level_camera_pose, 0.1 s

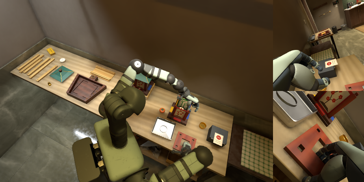R 377 1192 392, 0 100 1, 44 -1 90, 53, tips 13 5 104, 17 71 105, 4 70 105, -10 70 102. L 402 915 557, 11 87 -49, -98 18 10, 11, tips 12 -23 104, 13 -56 105, 6 -36 62, -8 -34 55. Base. Camera 1204, 3 79 61, 100 -3 0
R594798348500600501544499590053t500500500i500500500m500500500r500500500 L600729389511587451402518510011t500500500i500500500m500500500r500500500 B500500500

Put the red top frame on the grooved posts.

R594798348500600501544500590034t500505500i500495500m500495500r500495500
